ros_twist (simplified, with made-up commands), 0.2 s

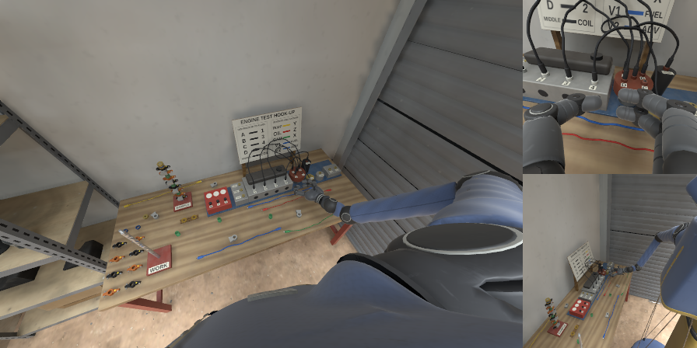R 692 -490 126, 91 13 -39, 14 -99 1, 22, tips 0 -23 159, 15 22 160, -15 21 160. Base. Camera 129 -36 1012, 62 -21 -75, -33 -94 0

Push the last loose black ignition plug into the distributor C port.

twist: {linear: {x: -0.146, y: -0.211, z: -0.045}, angular: {x: -0.18, y: 0.91, z: 0.27}}
gripper: {position: 0.022}
thumb: {thumb_x: 0.000, thumb_y: 0.000, thumb_z: 0.000}
index: {index_x: 0.000, index_y: 0.000, index_z: 0.000}
middle: {middle_x: 0.000, middle_y: 0.000, middle_z: 0.000}
cmd_vel: {linear: {x: 0.000, y: 0.000}, angular: {z: 0.00}}
